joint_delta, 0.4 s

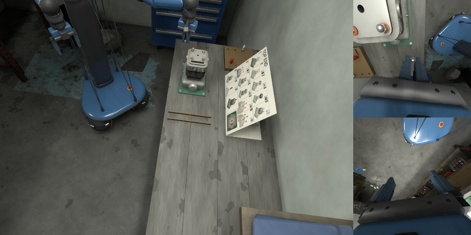R joints 3 -40 143 0 -98 -3, 214 -223 193, 11 0 -99, 0 100 0, 94. L joints 15 15 95 0 -110 106, 505 328 194, 1 0 -100, -86 -51 -1, 13. Torso joints 835. Base. Camera 1224 -408 1046, -35 37 -86, 63 77 8

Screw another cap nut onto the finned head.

R505495503501504495500 L500496508500496500487 B500500499
